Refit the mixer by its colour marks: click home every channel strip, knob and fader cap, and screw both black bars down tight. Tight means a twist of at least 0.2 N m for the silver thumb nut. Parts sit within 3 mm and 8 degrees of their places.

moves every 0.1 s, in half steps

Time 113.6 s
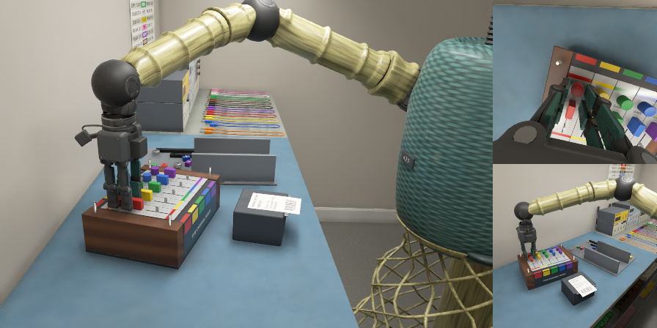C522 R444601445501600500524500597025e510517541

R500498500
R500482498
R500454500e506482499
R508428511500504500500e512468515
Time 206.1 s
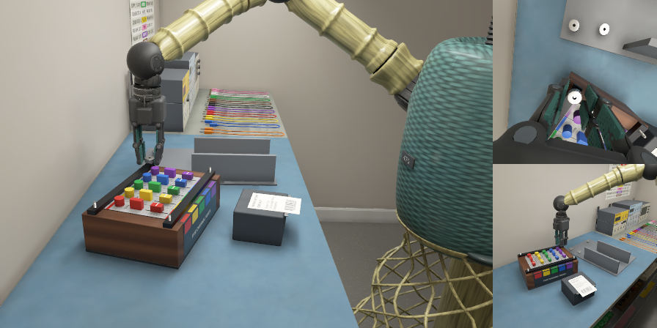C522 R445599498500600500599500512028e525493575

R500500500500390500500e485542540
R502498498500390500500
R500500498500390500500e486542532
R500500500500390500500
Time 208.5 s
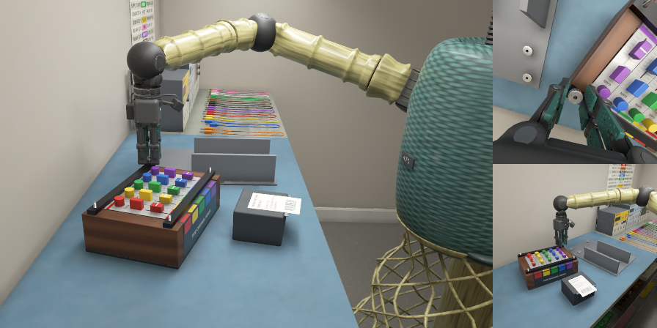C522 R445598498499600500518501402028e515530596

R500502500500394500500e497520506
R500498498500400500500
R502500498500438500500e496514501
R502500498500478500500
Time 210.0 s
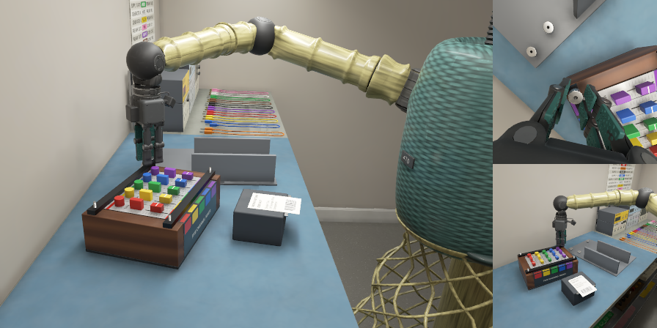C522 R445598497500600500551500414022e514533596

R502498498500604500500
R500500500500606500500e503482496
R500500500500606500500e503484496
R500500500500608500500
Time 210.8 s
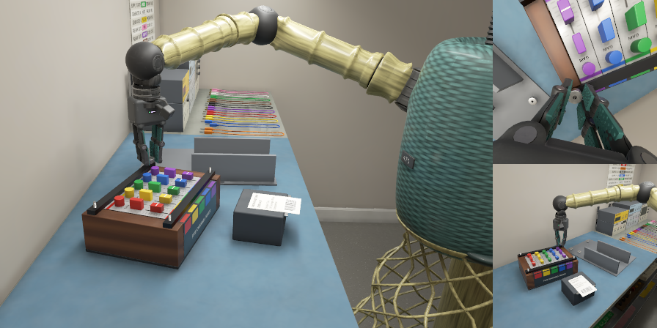C522 R445598497500600501413501450020e515525593

R500500500500606500500e505480495
R500500500500606500500
R500500500500606500500e505478493
R500500500500606500500
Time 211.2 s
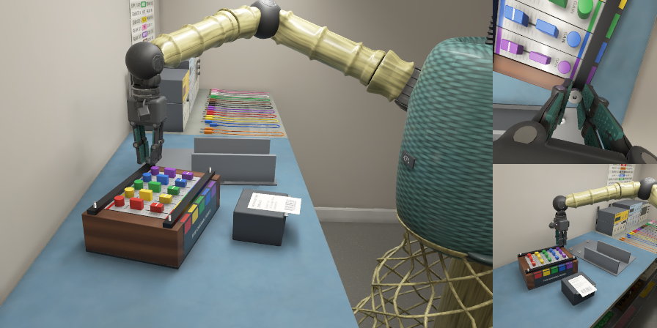C522 R445598497501600500404500528020e516520592

R500500500500606500500e507476493
R500500500500606500500
R500500500498606500500e509474491
R500500500498606500500
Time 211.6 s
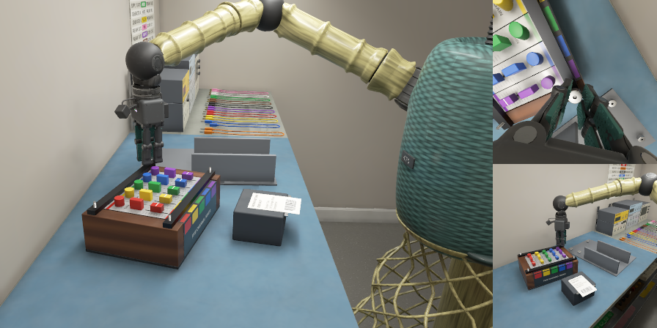C522 R445599497501600500444500583020e518514589

R500500500500606500500e508472487
R500498500500606500500
R500498500500606500500e508470485
R500500500498608500500
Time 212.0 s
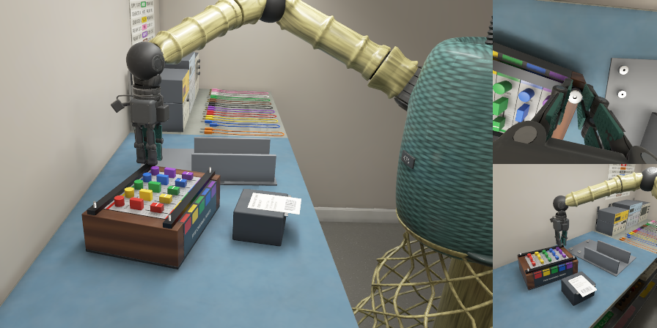C522 R445599497500600500519500598020e520508586

R500500500498608500500e511466478
R500498500500606500500
R500498500500606500500e513466474
R500498500500606500500
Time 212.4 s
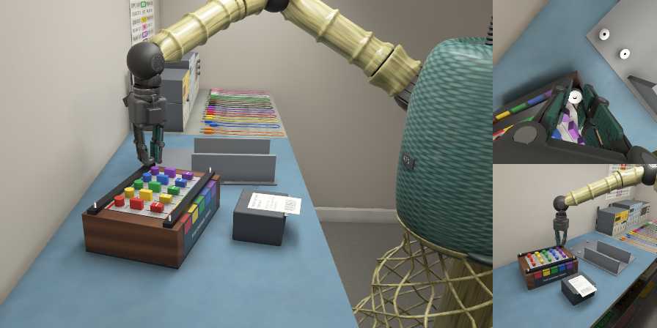C522 R445599497500600500589500546020e522500581

R500498500498604500500e512464470
R500498500500606500500
R500498500500606500500e515462462
R500498500500600500500e518458453
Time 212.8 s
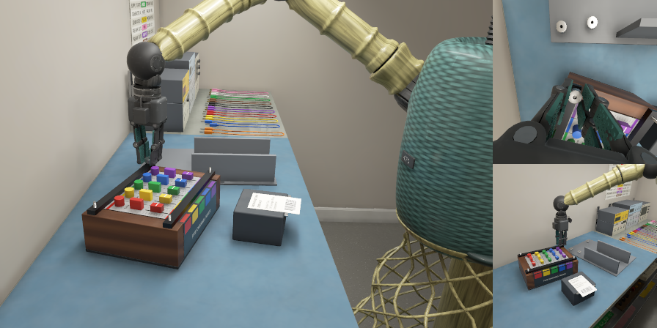C522 R445599497500600500595500470020e525492573

R500498500500564500500
hold
hold
hold
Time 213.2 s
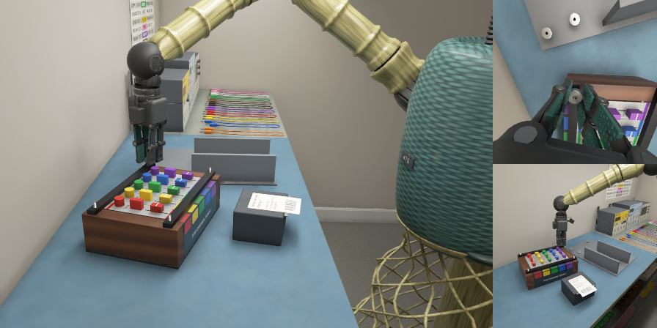C522 R445599497499600500588500453020e527488569

R500498500502456500510
R500498500502412500507
R500500500500394500500e483538543
R500500500500394500500e482544547
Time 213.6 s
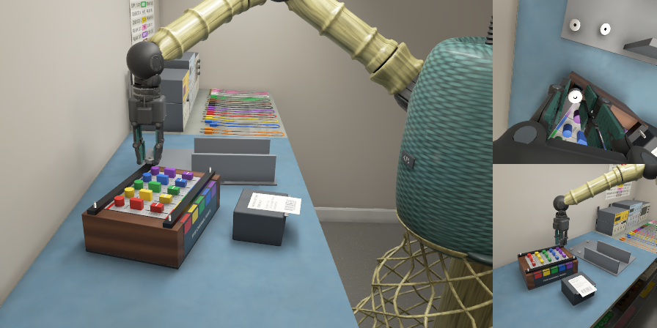C522 R445598497500600500599500513027e525493574

R500502500500394500500
R500500500500394500500e486538534
R502500498500394500500e486540532
R502500500500394500500e488540530
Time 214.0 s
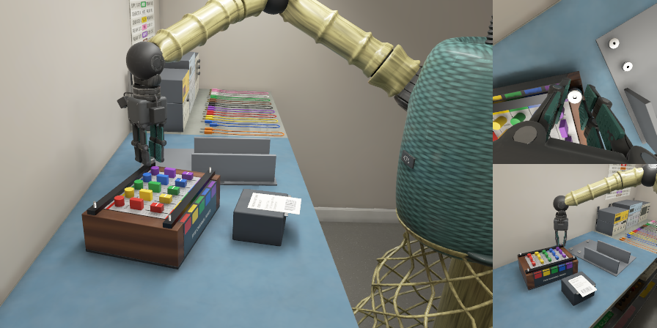C522 R445599497500600499561500579027e522501582

R500500500500394502500
R500500498500394502500e489536522
R502498498502394500500
R500502500502396500500e488536520
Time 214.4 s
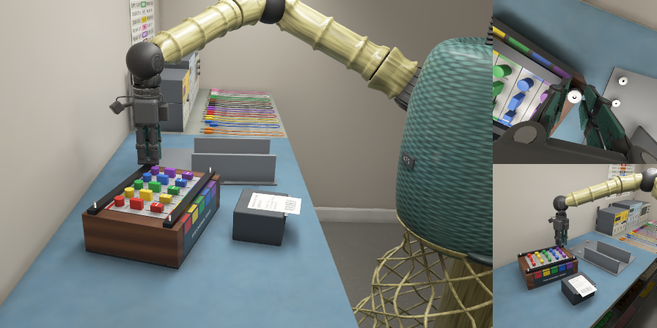C522 R445598498500600500486500599027e520509586

R500500498500394500500
R502500500500394500500e492532519
R502498500500394500500
R500500500500394500500e491530511
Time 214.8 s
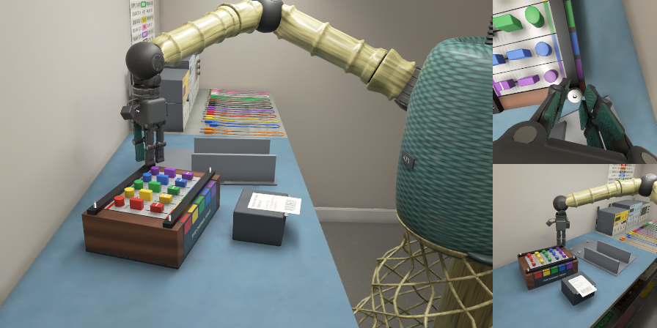C522 R445598498501600500420501560027e518515590

R500500498500394500500
R500502500500394500500e494530513
R500500500500394502500
R500500500500394502500e493526509
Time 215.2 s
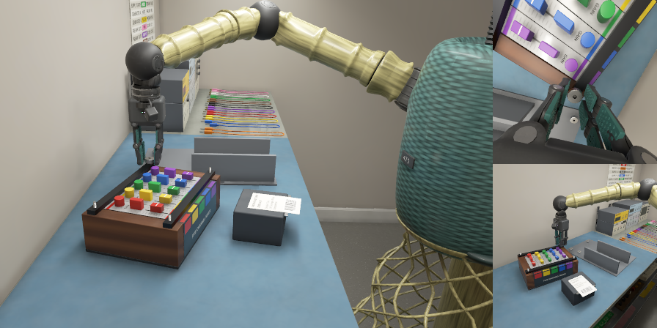C522 R445599498500600500401500485027e516521592

R502498498500394500500
R500500498502392500500e495524507
R500500498502394502500
R500500500500394500500e497524510
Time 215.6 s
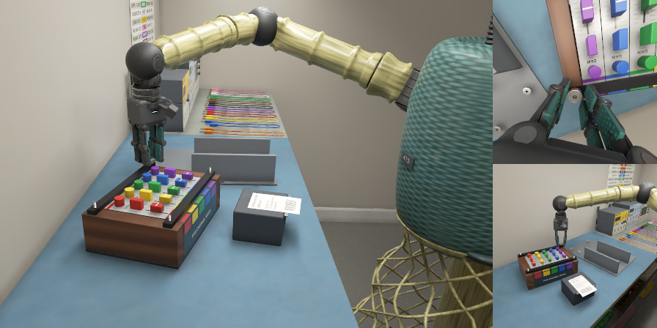C522 R445598497500600501442501419027e515526594

R502500500500394500500
R500502500500394500500e497522508
R500498498500394500500
R502500500500394500500e497522506
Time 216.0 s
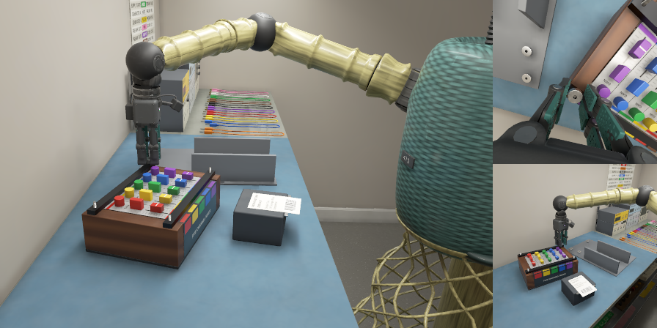C522 R445598497500600500517500402027e514530595

R502500500500394502500
R500500500500402500500e497520504
R500498498500438500500
hold
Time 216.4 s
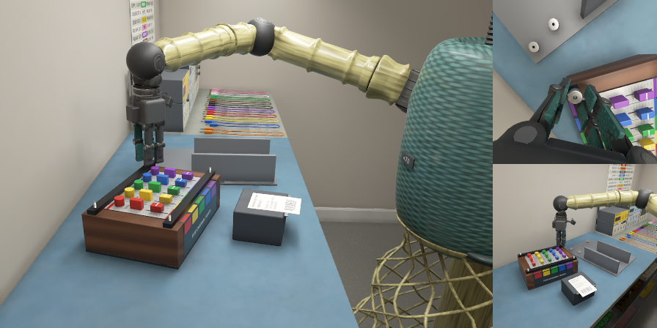C522 R445599497500600500568500426027e514534596

R502500498500496500500
hold
R500498500
R500498500500508500472
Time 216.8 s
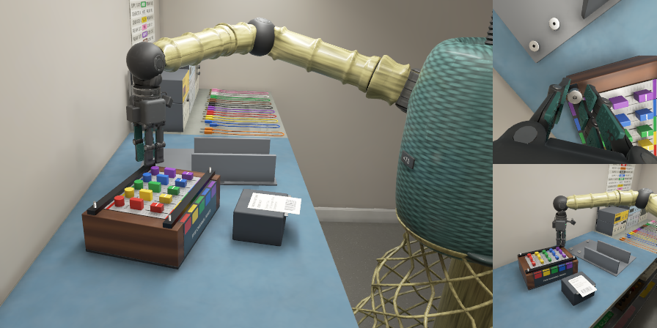C522 R445599497500600500568500426027e514534596

R500500500500544500500e500496498
R500500498500584500500
R500500500500604500500e503480496
R500500500500608500500e504484497
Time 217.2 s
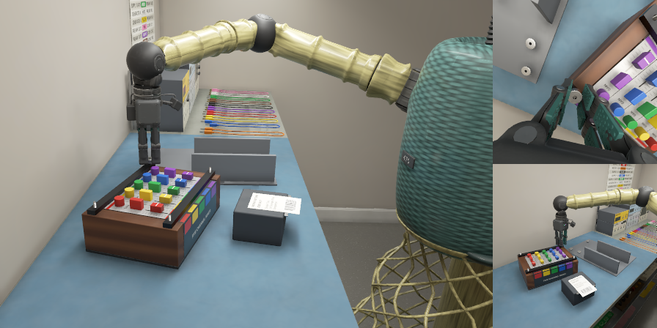C522 R445599497500600500523500403020e514531596

R500500500500606500500
R500500500500606500500e503480494
R500500500500608500500
R500500500500606500500e503482494
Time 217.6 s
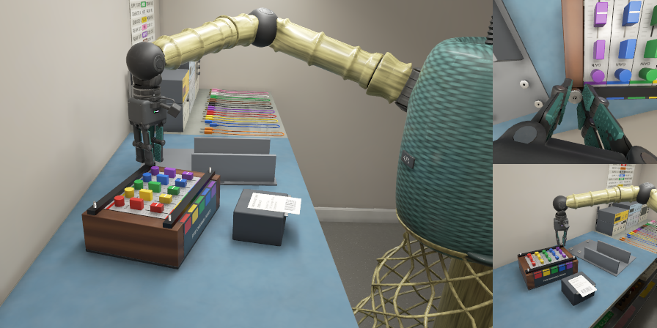C522 R445599497500600501438500421020e515527594

R500500500500606500500
R500500500500606498500e503482492
R500500500500606500500
R500500500500608500500e505478493
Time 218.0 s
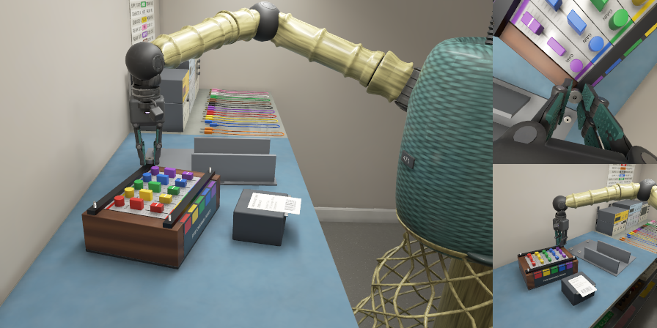C522 R445599497500600501401501489020e516522592

R500500500500606500500
R500500500500606500500e507478493
R500500500500606500500
R500500500498606500500e507474491
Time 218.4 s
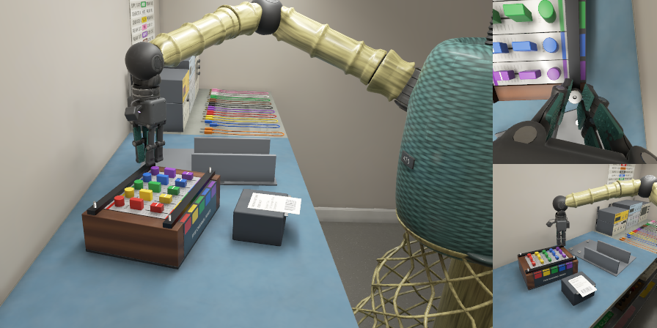C522 R445599497501600500422500563020e517517590

R500500500498606500500e507474491
R500500500500608500500
R500500500500606500500e508470485
R500500500500606500500
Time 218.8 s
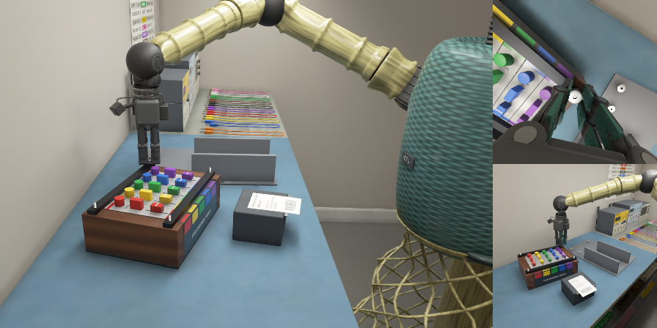C522 R445599497500600500481500598020e519511587

R500500500500606498500e510470483
R500500500500606498500e510470483
R500500500500608500500
R500500500500606500500e511466476
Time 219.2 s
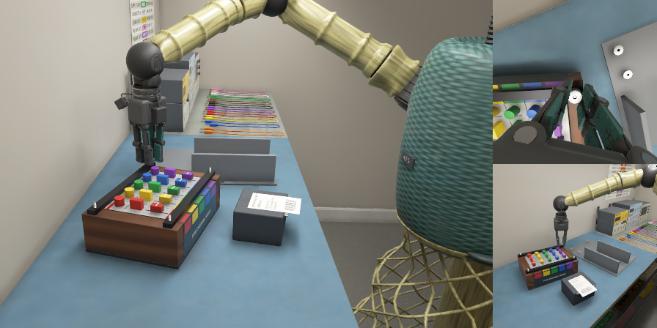C522 R445599497500600500565500576020e521503583

R500500500500606500500
R500500500500606500500e514464470
R500500500500606500500
R500500500500606500500e515462464
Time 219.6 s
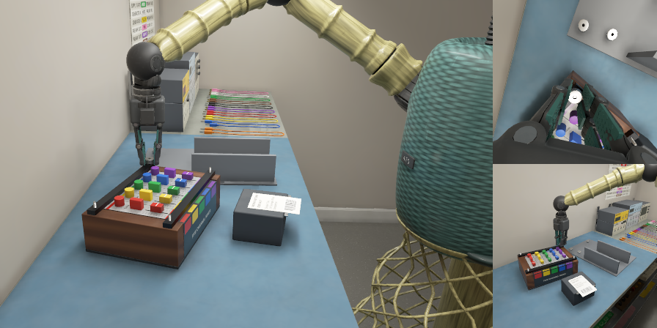C522 R445599497500600499598500517020e524495576

R500500500500606500500
R500500500500600500500
R500500500500562500500
R500500500502522500500
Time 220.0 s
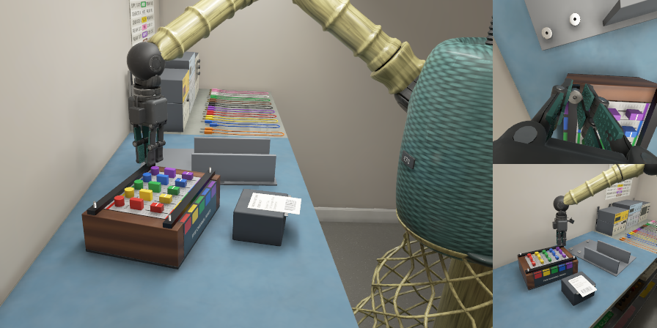C522 R445599497500600499588500452020e527488568

hold
hold
R500500500500500500510
R500500500500500500508
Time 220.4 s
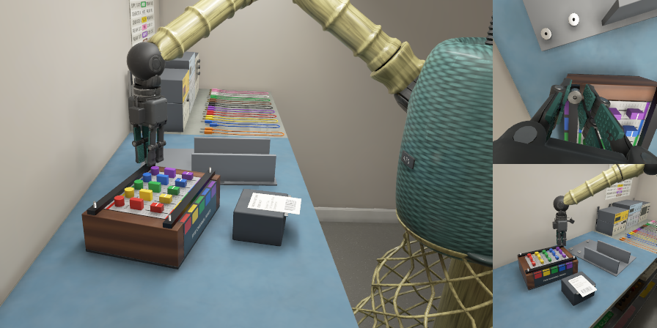C522 R445599497500600499587500451031e528488568

hold
hold
R500494498
R500470500e517472478
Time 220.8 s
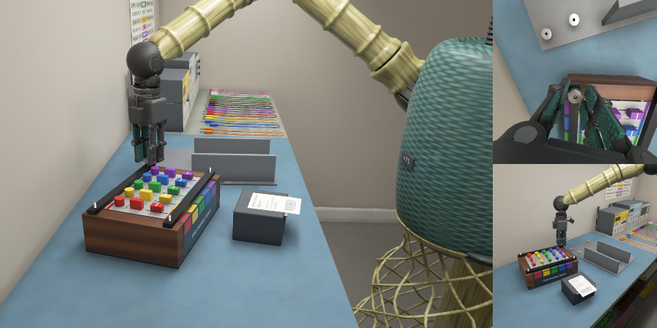C522 R445598497500600499587500452028e528487567

R499446506500496500500e528458480
R496440535502478502500e523474523
R491456570502458500500e515498567
R484480597500446498500e509516588
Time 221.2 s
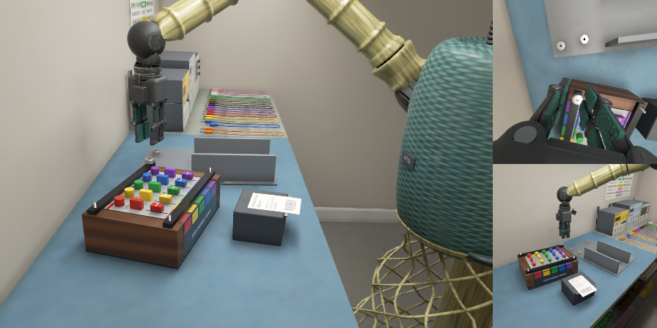C522 R444588505499600500594501466028e532482572

R483496601500442500500e506526592
R485500601502440500500e506532592
R487500601502440500500e507534586
R485504603500440500500e511536583
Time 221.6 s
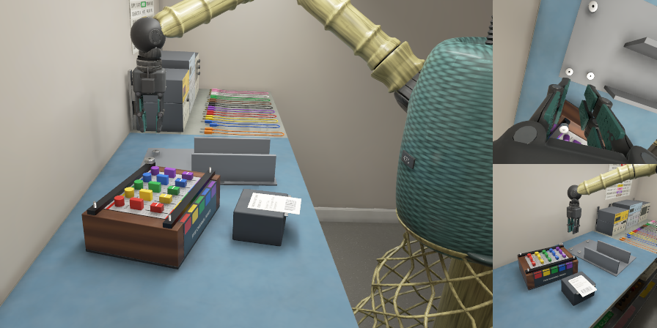C522 R440587529500600500599500516028e534488591

R483510603500440500500e510538579
R483514601502438500500e510540573
R485520599502438500500e509542569
R487528599502440500500e511546565
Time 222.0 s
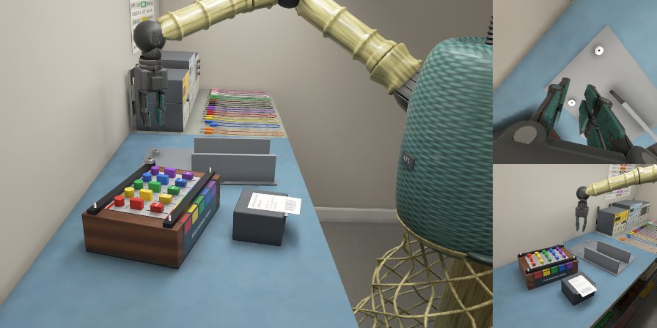C522 R437590549500600500585500553028e536497608

R486536597502444500500e510548561
R487550588500448500500e505550552
R486562578500452500500e502550546
R492576562502462502500e494550533
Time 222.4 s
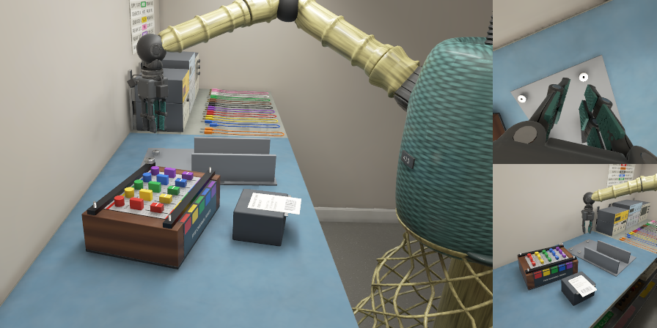C522 R434603570500600499555500584028e537508620

R494582543502472502500e493544521
R497572523500484500500e489536509
R499552508500494500500e490524503
R500526502e494512501
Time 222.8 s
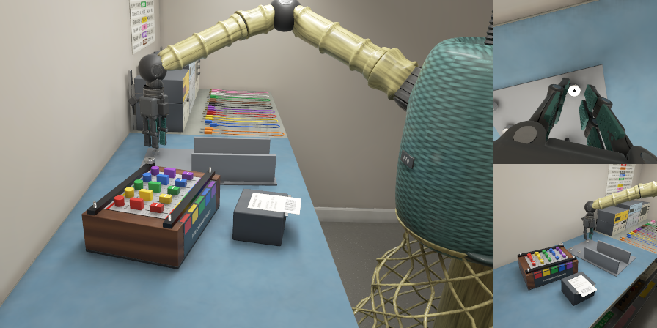C522 R433616575501600499546500589028e535516623

hold
hold
R502498498
R502500498
R500510498
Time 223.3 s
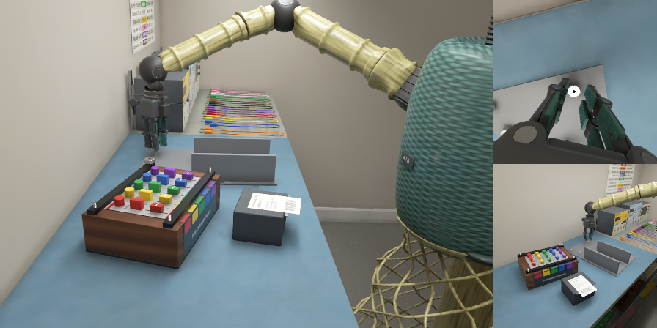C522 R433617575500600500546500589028e535517623

R499520496
R499526496
R500524498
R502514500
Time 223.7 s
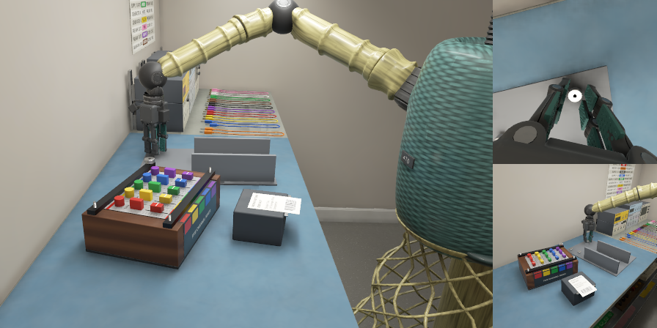C522 R433622575500600500546500589028e534519622

hold
hold
hold
R500500498500500500471
hold
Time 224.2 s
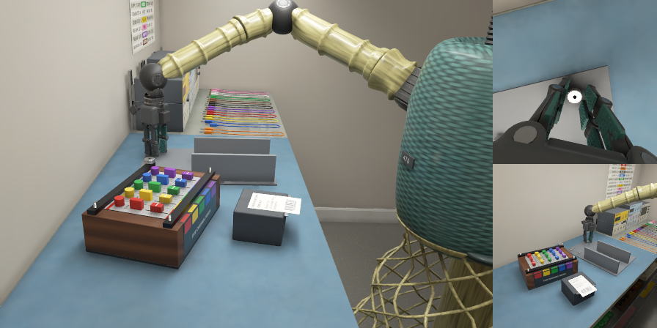C522 R433623575500600500546500589028e534519622

hold
hold
R500494498
R499470496500498500500
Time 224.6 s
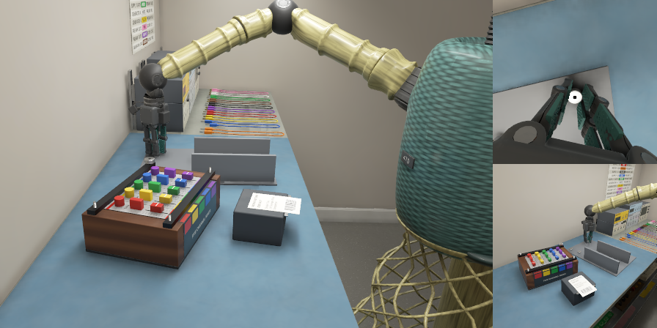C522 R433623575500600500546500589020e534519622

R501442492500494500500e512478502
R501418476500484500500e512474498
R501408460502472500500e507470489
R498416442502460500500e499470478
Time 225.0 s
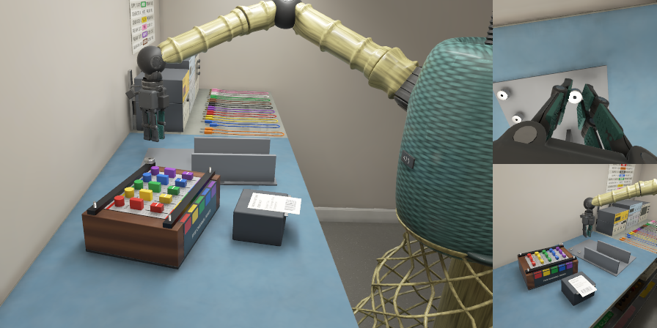C522 R433610571500600499538501592020e536513621

R498428426500450500500e492476471
R500444419500444500500e485484466
R499456415500440500500e481490464
R499468413500440500500e477496463
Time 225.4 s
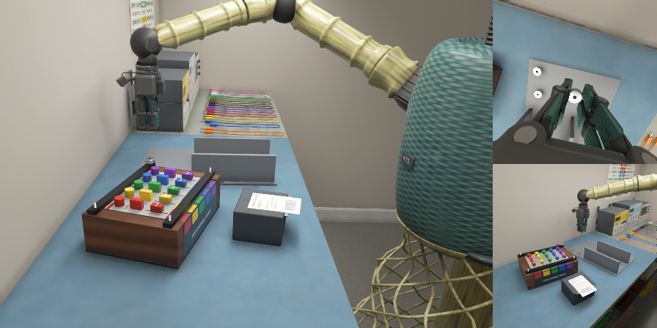C522 R433594554500600500495500600020e533509614

R497478414500440500500e474500459
R499484415500440500500e474502459
R499486413500438500500e474504457
R499490413500440500500e474506457
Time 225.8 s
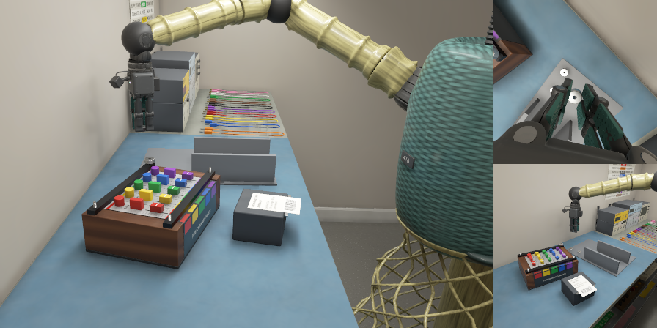C522 R432591537500600500457500590020e527509605

R499494413500440500500e472510455
R499496413500440502500e472510453
R499500413500440502500e473512451
R499500413500440500500e473514449
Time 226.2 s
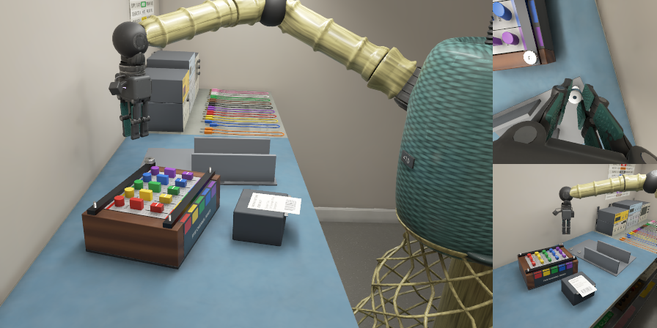C522 R432589517500600501418499557020e521511594

R499500413500438500500e473516447
R497498416500440500500e475514447
R499500415500440500500e477514445
R499500415500440500500e479516444
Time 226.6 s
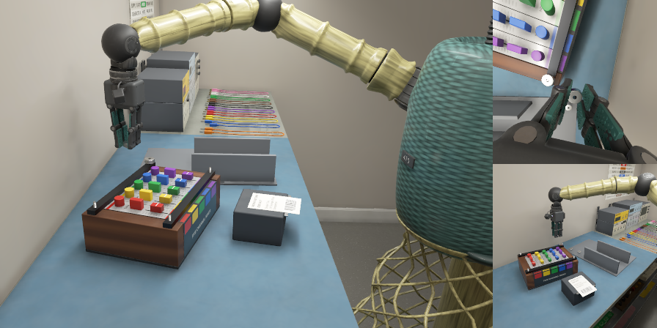C522 R431589498500600501401500515020e516515582

R501500413500440502500e478518442
R499500415500440502500
R499498415500440500500
R499500413500440500500
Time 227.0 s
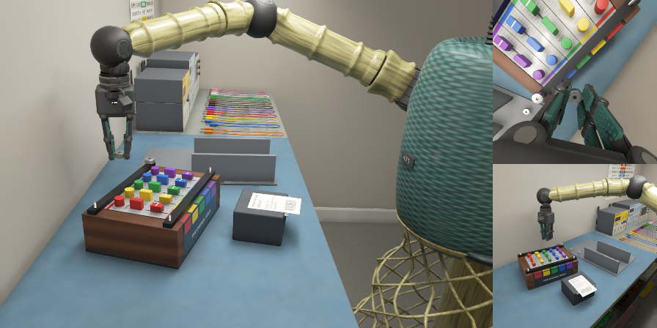C522 R431589480500600501405500470020e511518568

R497500414500440500500e485522433
R499500415500438500500e485526433
R499502417500440502500e487524433
R499498413498440502500e491520429
